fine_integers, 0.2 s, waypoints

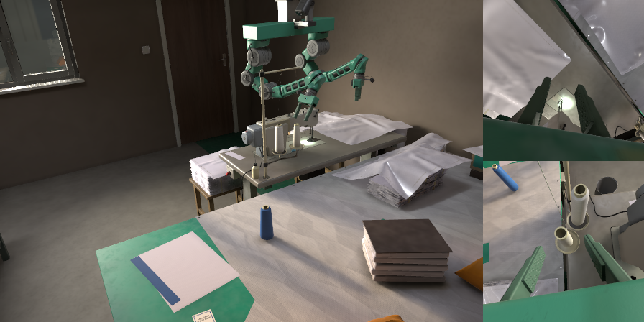R 433 -237 1072, 9 -56 -83, -99 -17 0, 72. L 346 287 1068, 0 0 -100, 52 -85 0, 44. Base. Camera 2035 -1434 1727, -81 41 -41, 47 88 -6
43338,-23661,107233,20540,-17260,6335,7199,34614,28680,106769,-30229,-8509,64,4367,0,0,0

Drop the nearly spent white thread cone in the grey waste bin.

44085,-26237,103033,20502,-17305,6348,7200,34598,28674,106759,-30229,-8508,73,4367,0,0,0
